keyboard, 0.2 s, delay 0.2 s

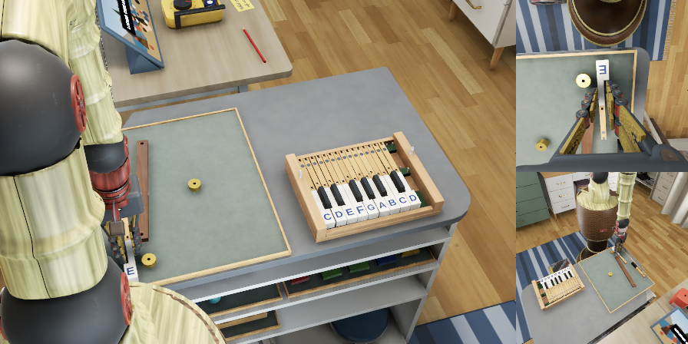R -247 992 682, 0 100 -1, -96 0 -27, 17. Base. Camera 1754, 0 75 66, 100 -1 0

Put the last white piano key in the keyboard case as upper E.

> x17
